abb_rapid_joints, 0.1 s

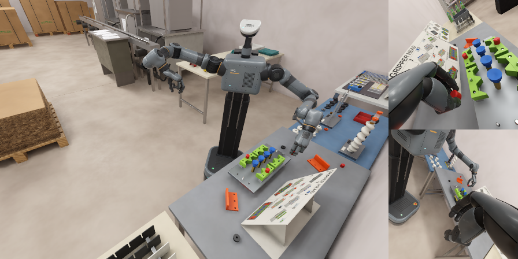R joints 77 105 -77 86 -36 94 85, 448 -379 411, 1 0 -100, -8 100 0, 30, tips 17 24 124, 26 70 125, 6 70 124, -13 41 66. L joints 0 63 -4 117 62 -60 8, 537 355 174, 1 -6 -100, -95 32 -3, 13, tips 16 -31 124, 25 -60 125, 6 -60 124, -14 -42 57. Torso joints 734. Base. Camera 1416 -26 898, -77 -19 -61, -25 97 2
T_ROB_R: MoveAbsJ [77.3,104.9,-76.9,86.1,-36.4,94.0,85.2], vmax, fine, tool0;
T_ROB_R: g_MoveTo 29.6;
T_ROB_R: Set_thumb [16.8,23.7,123.8];
T_ROB_R: Set_index [25.6,69.8,124.9];
T_ROB_R: Set_middle [5.6,69.9,124.5];
T_ROB_R: Set_ring [-13.2,40.7,66.3];
T_ROB_L: MoveAbsJ [-0.5,63.4,-3.5,116.6,62.4,-59.6,8.2], vmax, fine, tool0;
T_ROB_L: g_MoveTo 13.2;
T_ROB_L: Set_thumb [15.6,-30.6,123.6];
T_ROB_L: Set_index [24.7,-60.3,125.0];
T_ROB_L: Set_middle [5.6,-60.4,124.5];
T_ROB_L: Set_ring [-13.5,-42.5,56.7];
Set_torso [733.7];
Set_base [0.0,0.0,0.0];

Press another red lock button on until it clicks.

T_ROB_R: MoveAbsJ [77.3,105.0,-76.9,86.2,-36.3,94.0,85.2], vmax, fine, tool0;
T_ROB_R: Set_thumb [16.9,23.6,123.5];
T_ROB_R: Set_index [26.1,69.8,124.8];
T_ROB_R: Set_middle [5.6,70.2,124.5];
T_ROB_R: Set_ring [-13.4,40.8,65.8];
T_ROB_L: MoveAbsJ [6.1,60.8,-10.4,116.6,58.3,-60.5,11.5], vmax, fine, tool0;
T_ROB_L: g_MoveTo 0.2;
T_ROB_L: Set_thumb [18.8,-50.9,117.2];
T_ROB_L: Set_index [23.7,-47.6,120.3];
T_ROB_L: Set_middle [5.6,-53.1,121.6];
T_ROB_L: Set_ring [-13.4,-42.2,56.4];
